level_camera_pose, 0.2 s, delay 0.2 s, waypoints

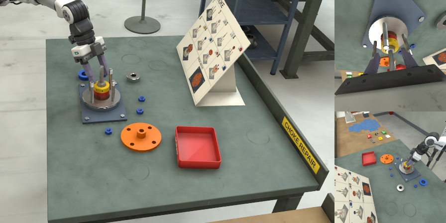R -157 784 1144, 36 90 -23, 53 0 85, 59. Base. Camera 896, 6 62 78, 100 -10 0
R461696536536590477553500585059 B500500500

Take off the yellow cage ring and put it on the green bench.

R461704536536590477553500585059
